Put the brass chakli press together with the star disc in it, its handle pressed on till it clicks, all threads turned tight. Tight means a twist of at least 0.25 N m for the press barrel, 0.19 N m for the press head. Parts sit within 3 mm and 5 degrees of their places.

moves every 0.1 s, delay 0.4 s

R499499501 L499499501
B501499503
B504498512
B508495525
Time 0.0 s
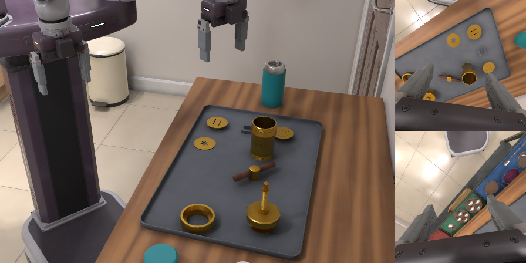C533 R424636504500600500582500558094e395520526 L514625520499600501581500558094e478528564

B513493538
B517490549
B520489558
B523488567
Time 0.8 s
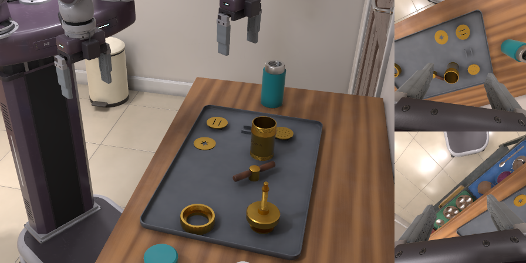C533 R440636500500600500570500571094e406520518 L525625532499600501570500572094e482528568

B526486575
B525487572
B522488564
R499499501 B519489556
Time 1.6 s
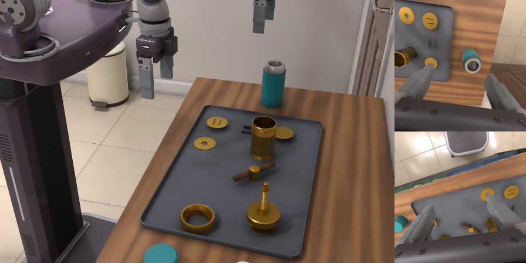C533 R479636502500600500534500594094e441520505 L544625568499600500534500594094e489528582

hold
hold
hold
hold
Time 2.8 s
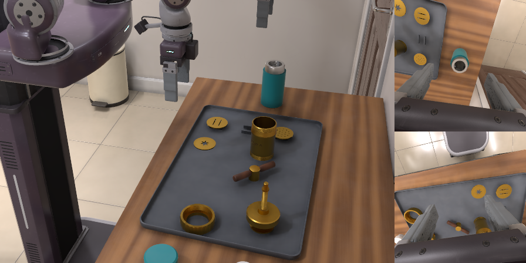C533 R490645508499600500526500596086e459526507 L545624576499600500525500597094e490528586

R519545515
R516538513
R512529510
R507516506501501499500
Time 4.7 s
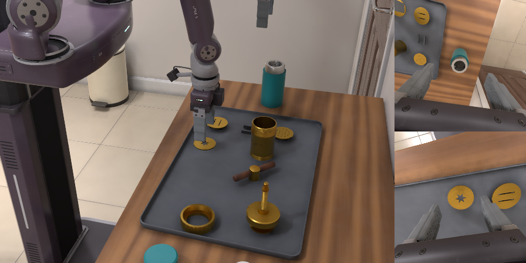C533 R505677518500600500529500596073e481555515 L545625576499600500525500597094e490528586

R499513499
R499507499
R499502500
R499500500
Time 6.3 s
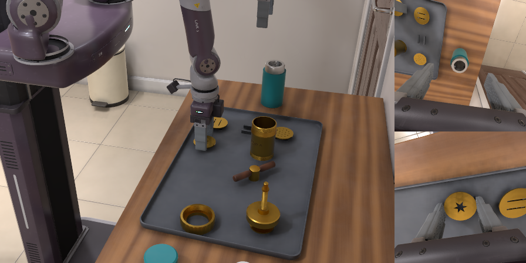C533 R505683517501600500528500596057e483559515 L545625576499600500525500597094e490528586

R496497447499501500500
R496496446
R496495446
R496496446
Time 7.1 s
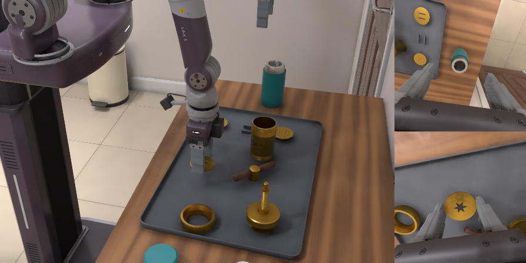C533 R502676479500600501529499596057e480553487 L545625576499600500525500597094e489528586

R497497455
R497497464499501500500
R498498479
hold
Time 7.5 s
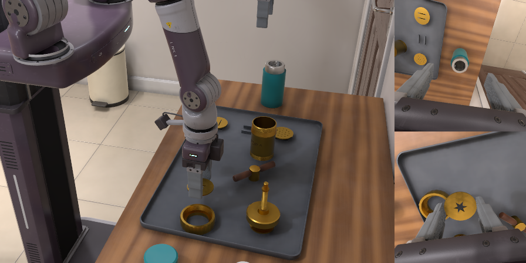C533 R501674454500600501530499595057e474555469 L545625575499600500525500597094e489528586

hold
hold
R499499501
hold
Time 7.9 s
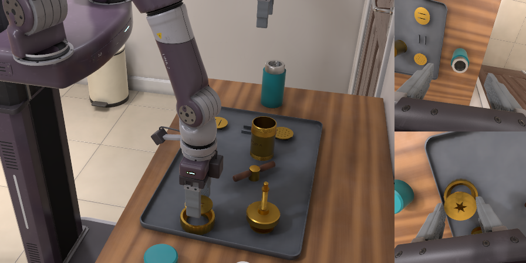C533 R500674443500600500531500595057e472556464 L545624575499600500525500597094e489528586

R499499501
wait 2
R498506503
R497514504
R497518503
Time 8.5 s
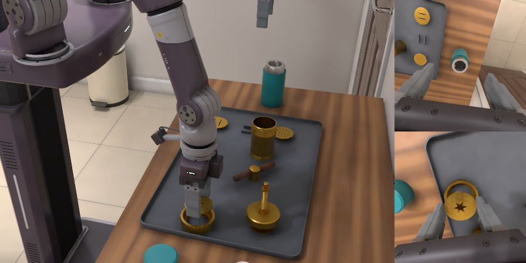C533 R500674444500600500531500595057e472556464 L545625575499600500525500597094e490528586

R498516501500500500510
R499509501
hold
hold
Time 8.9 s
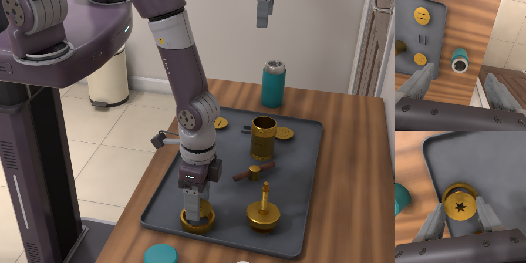C533 R499679445500600500531500595057e473560464 L545625575499600500525500597094e489528586

hold
R499499500
hold
hold
hold
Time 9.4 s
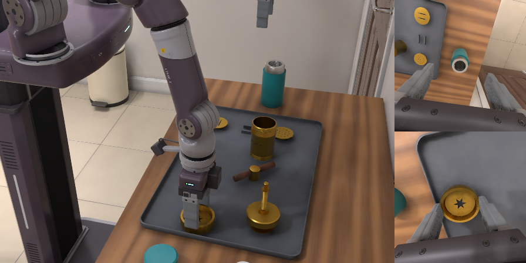C533 R499681445500600500531500595067e474562463 L545625575499600500525500597094e489528586

R501487503500493500500
R503476507500484500500
R509474515500472500500
R514479524500463500503 L497499499499499500500
R518484529500458500500 L492499489497495499500
R519487530500458500500 L485499477494490499500
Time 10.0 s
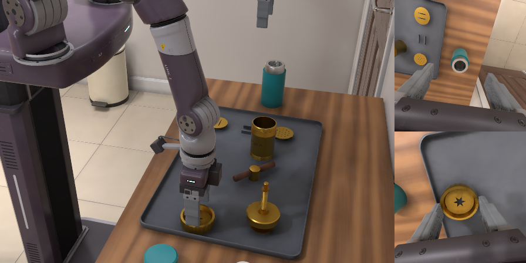C533 R500677446500600500520500598067e473558465 L545625575499600500525500597094e490528586

R519489530500458500500 L477499464491485500500
R519489530500457500500 L471499456489481500500
R518489530501457500500 L469498452488480500500
R518488530501457500503 L469498451487480501500
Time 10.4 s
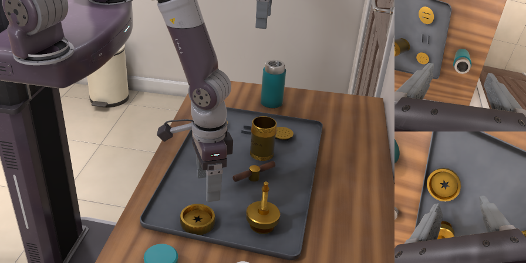C533 R507670457500600500464500593070e476553474 L542625571500600496518504598094e487526585

R519489530501458500500 L470498453486480503500
R519489530500458500504 L470499452486480504500
R519489531500457500500 L470498452486481504500
R519489531501457500500 L469498451486481505500
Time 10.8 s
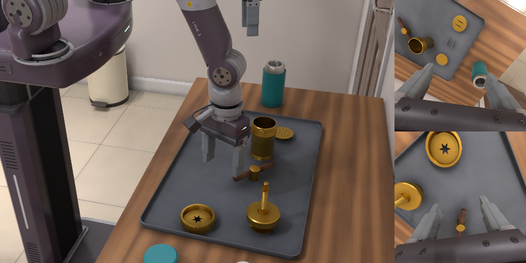C533 R515666468500600500420500560070e478551481 L532624554503598483494517598094e481523581

R519491530501458500500 L470499451486481506500
R519493530501457499500 L471502450485481507500
R519495531501457499503 L476508451485481507500
R519496531501457500500 L481514451484481508500
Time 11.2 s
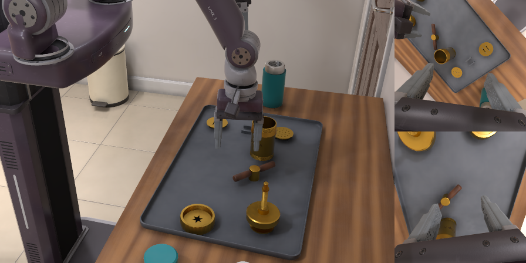C533 R524661482499600499400499494074e481550491 L518624531506593464462535586094e473520576

R519498531500458500500 L487521453484483509500
R519498530500461499500 L491526454484483510500
R512499519501475499500 L493529455485484510500
L493528456485485510500
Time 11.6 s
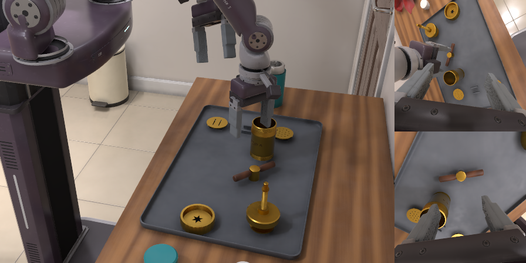C533 R533659495499600500423499436077e484552499 L508628510509585449436545563094e470525568

R499499500 L493528455484485511500
L493529454484485512500
R499499500500500500500 L493529455484486512500e505544470
Re501501500 L494528456484487512500e504545471
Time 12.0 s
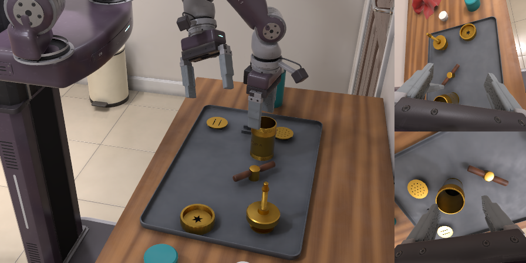C533 R538658503500600500453500412077e486555504 L505640491511575435418544536094e472540559

L494528456484487513500
R500499502500498500500 L493528457484488514500
R505499510500487500500 L493528457484489514500
R509499518500477500500 L493528458484490514500
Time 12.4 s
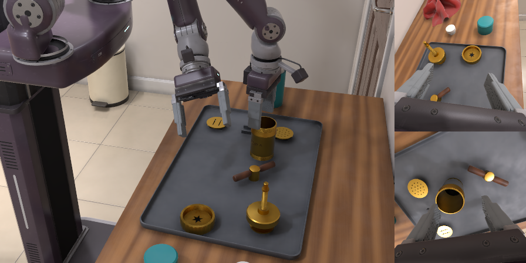C533 R538658503500600500453500412077e486555504 L503653472513562423406532510094e474558547

R507499515500482500500 L494524464486491513500
R503499507 L495519472489493510500
L496509485493496506500
L498502496
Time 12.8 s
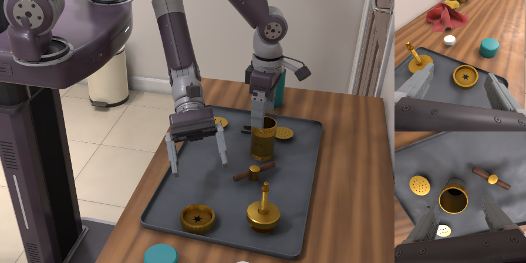C533 R540658506500600500468500405077e487557506 L500665453515547413401511489094e473580536

hold
hold
hold
hold
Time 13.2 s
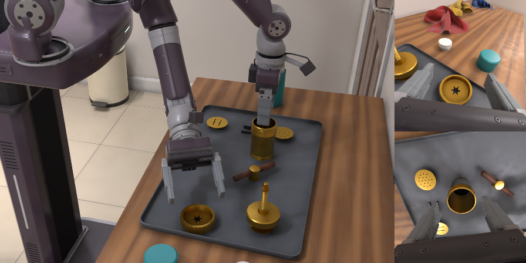C533 R541658508500600500475500403077e487558507 L499670445516540410402500482094e471591533

hold
L499498501
hold
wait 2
R499510500 L500510498
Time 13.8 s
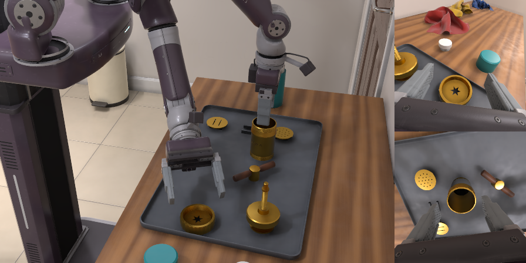C533 R541658508500600500474500403077e487558507 L499670445516540410402500482094e471591533

R499521499 L501521496
R499527498 L501527497
R499525499 L500526499
R498515500 L499516501
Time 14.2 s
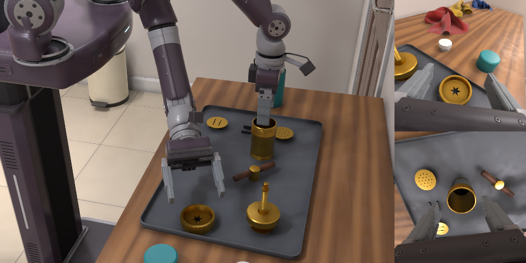C533 R541660508500600500474500403077e488559507 L499672445516540410402500482094e471593533

R499504501 L498505502
hold
R499499501500500499460 L499499501500500500460
R499499501500500499460 L500499501500500500460
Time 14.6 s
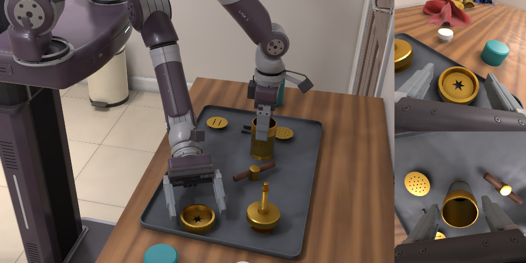C533 R541670507499600500474500403077e490566506 L500682443516540410402500482094e471603533

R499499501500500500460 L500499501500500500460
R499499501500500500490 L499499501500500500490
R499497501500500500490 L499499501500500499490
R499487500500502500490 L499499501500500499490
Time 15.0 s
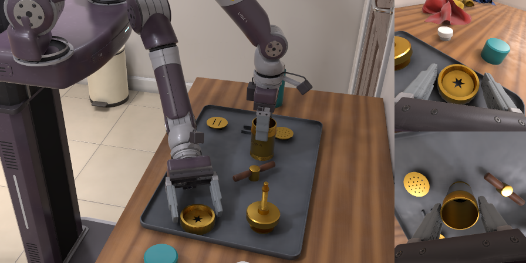C533 R541670507500600500474500403058e490565506 L500682443516540410402500482073e471603533

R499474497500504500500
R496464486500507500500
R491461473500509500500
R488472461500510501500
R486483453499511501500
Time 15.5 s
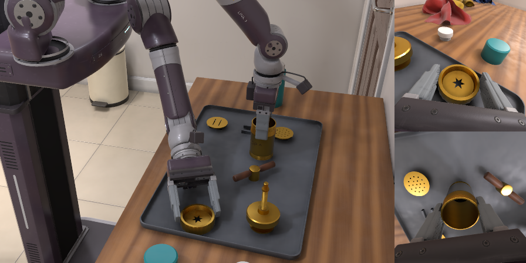C533 R541668507500600500473500404059e489564506 L500682443516540410402500482073e471603533

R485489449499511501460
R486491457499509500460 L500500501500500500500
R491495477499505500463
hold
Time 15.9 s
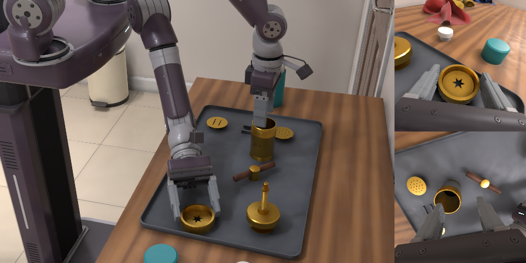C533 R538655496501600501462501407051e485553500 L500682444516540410402500482073e471603533

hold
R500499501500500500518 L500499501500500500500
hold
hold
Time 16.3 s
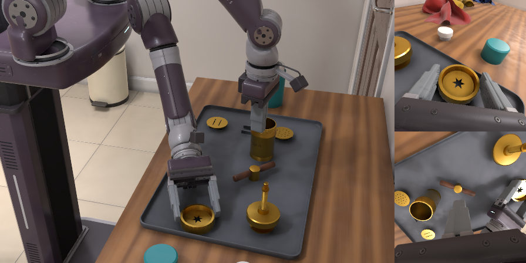C533 R533651479501600500451500413000e481549491 L500682444516540410402500482073e472603533

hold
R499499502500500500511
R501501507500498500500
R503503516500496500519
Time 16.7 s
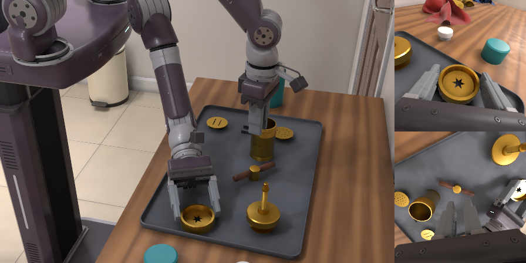C533 R533651479501600500451500413018e481549491 L500682444516540410402500482073e472603533

R506506526500494500500
R509508536500491500520
R511509540500489500500
R511510542500489500510
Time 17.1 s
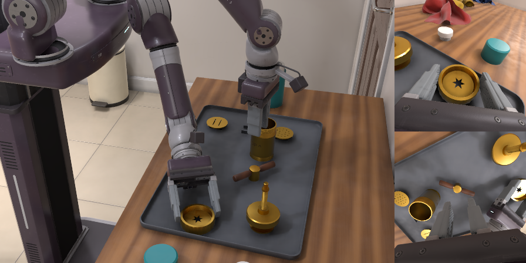C533 R533652481501600500452500412044e482549492 L500682444516540410402500482073e472603533

R509509537500491500500
R507506530500493500500
R504503519500495500500 L499499501
R501501508
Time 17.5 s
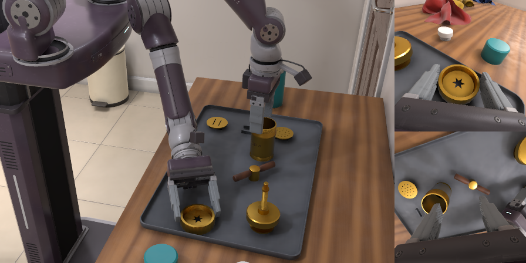C533 R537655494500600500463500407068e484553499 L500682443516540410402500482073e472603533

R500500502
hold
hold
R499506500
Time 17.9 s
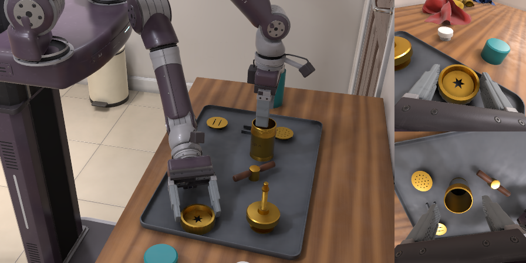C533 R541658506499600499473499404078e487557506 L500682444516540410402500482073e471603533

R499516500500500499500
R499524500
R499526501
R500519501
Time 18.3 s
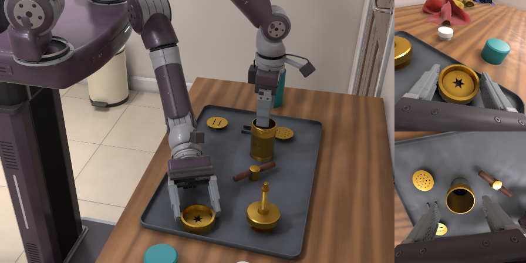C533 R541659506500600500473500404078e487558506 L500682444516540410402500482073e471603533

hold
hold
R499499501500500500460
R499499501500500500460
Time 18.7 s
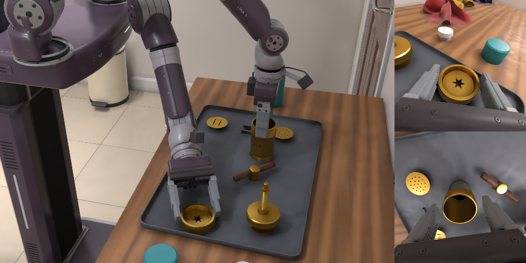C533 R541669506500600500473500404078e490565506 L500682444516540410402500482073e471603533

R499499501500500500460
R499499501500500500490
R499499501500500500490
R499491500500501500490
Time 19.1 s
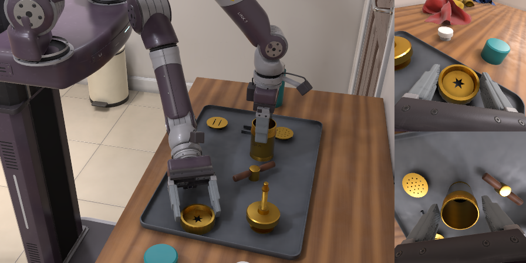C533 R541670506500600500473500404063e490565506 L500682444516540410402500482073e471603533

R499479499500503500500
R497467491500505499500
R493462479500508500500
R490466466500510500500
R487477456500511500500
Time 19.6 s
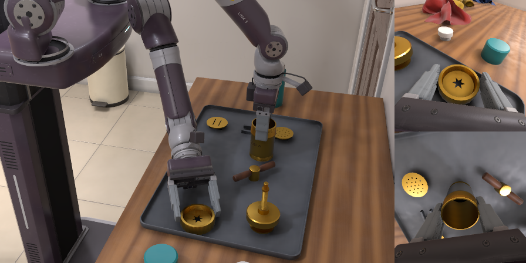C533 R541668506500600500472500404059e489563506 L500682444516540410402500482073e471603533

R484485451500511500500
R484489450500511501500
R485489450499510501500
R485489449499510500500
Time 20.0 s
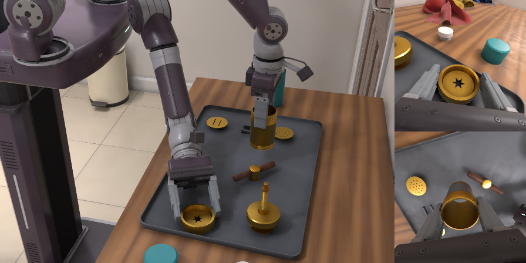C533 R538655495501600500461500408059e484552498 L500682444516540410402500482073e471603533

R482489450499511500500
R478490451500511500500
R471492457500511500500
R463494463499511500500
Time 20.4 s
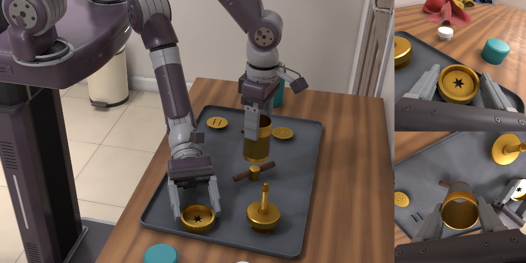C533 R531651474500600500447500415059e479548486 L500682444516540410402500482073e471603533

R456496470499511501500
R452497476500511501500
R455507482500510501500
R465521488499507501500
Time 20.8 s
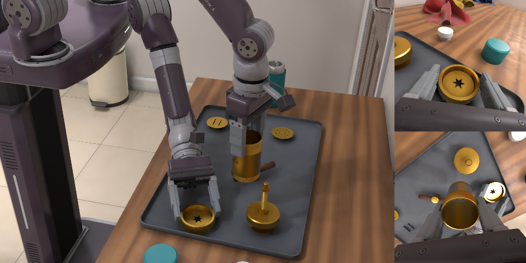C533 R523648456501600501436501423059e474545478 L500682444516540410402500482073e471603533

R478530495499504501500
R491529501500502500500
R498520504
R499508503
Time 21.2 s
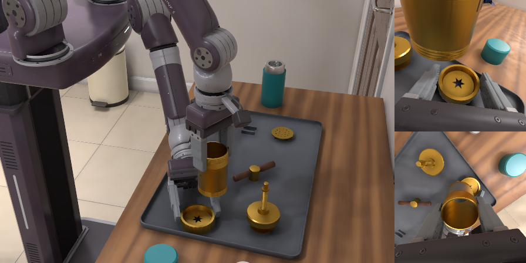C533 R503650445501600500424501435059e465541470 L500682443516540410402500482073e472603533

hold
hold
hold
R500503502
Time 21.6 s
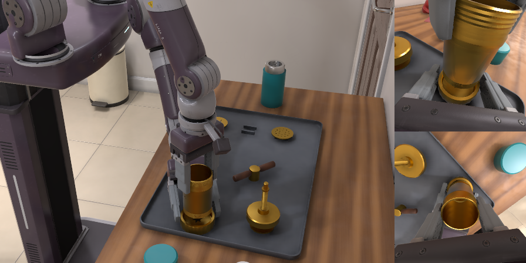C533 R499661444500600500422500437059e467546468 L500682443516540410402500482073e472603533

R500508502
R499510502
R499509501500504500500
R499505501500523500500
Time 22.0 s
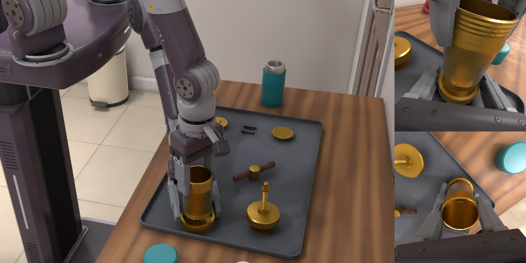C533 R499661444501600500422501437059e467547467 L500682443516540410402500482073e472603533

R499500501499543500500
R499499501499553500500
R499499501500555500500
R499499501500556500500
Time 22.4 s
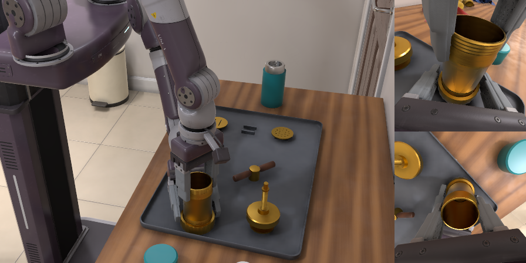C533 R499666444500600500419500442059e469550467 L500682443516540410402500482073e472603533

R499499501500557500500
R499499501500556500500
R499499501500555500500
R499499501500556500500
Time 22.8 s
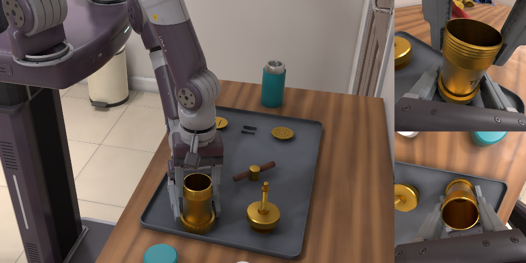C533 R499666445500600500401500515059e469550467 L500682443516540410402500482073e472603533

R499499501500556500500
R499499501500555500500
R499499501500556500500
R499499501500556500500
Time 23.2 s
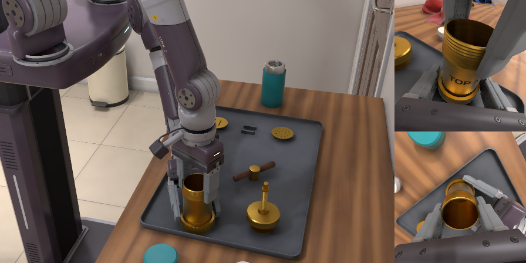C533 R499666445500600500435500576059e469550467 L500682443516540410402500482073e472603533

R499499501500555500500
R499499501500556500500
R499499501500556500500
R499499501500556500500
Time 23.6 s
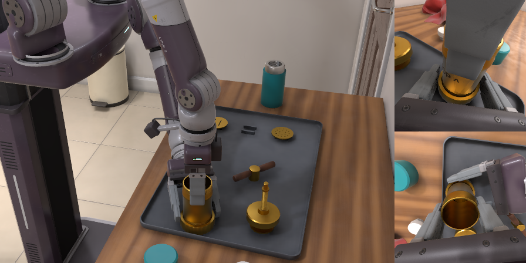C533 R499666445500600500522500598059e469550467 L500682443516540410402500482073e472603533

R499499501500555500500
R499499501500556500500
R499499501500555500500
R499499501500555500500
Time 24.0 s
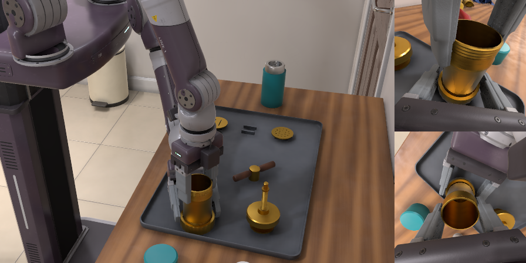C533 R499666445500600500581500559059e469550467 L500682443516540410402500482073e472603533

R499499501500556500500
R499499501500556501500
R499499501500556501500
R499499501500555500500
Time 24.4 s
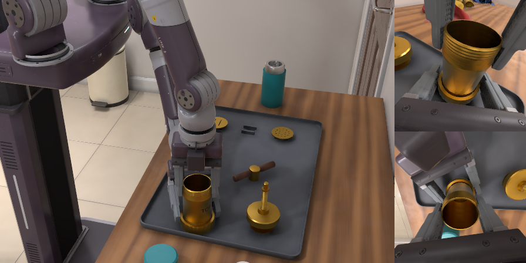C533 R499666445500600500596500472059e469550467 L500682443516540410402500482073e472603533

R499499501500555500500
R499499501500556501500
R499499501500553501500
R499499501500533500500
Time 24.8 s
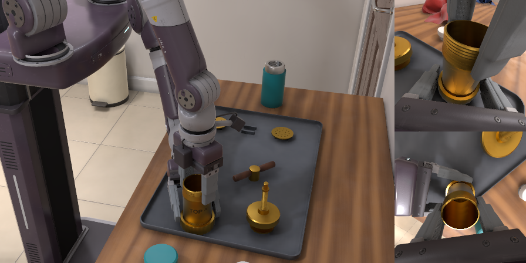C533 R499666445500600500545500411059e469550467 L500682443516540410402500482073e472603533

hold
hold
hold
R499500501500500500512
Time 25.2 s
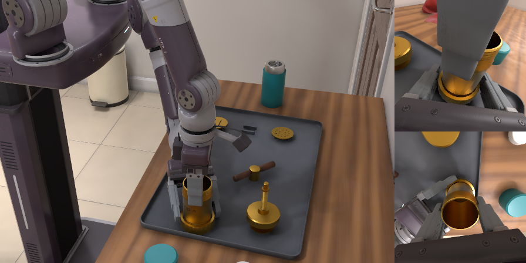C533 R499667445500600500471500404059e469550467 L500682443516540410402500482073e472603533

hold
hold
hold
R500498502500488500500
